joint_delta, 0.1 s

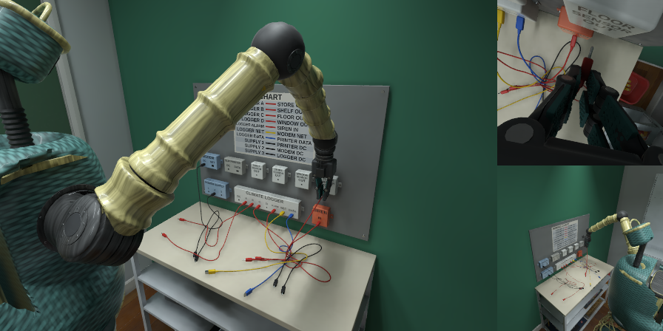R joints 140 26 3 91 -29 -45 3, 814 -443 286, 11 0 -99, 1 -100 0, 11. Torso joints 709. Camera -180 -747 766, 79 52 -34, 54 -84 -2

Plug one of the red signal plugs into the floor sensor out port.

R487500513482497492509489
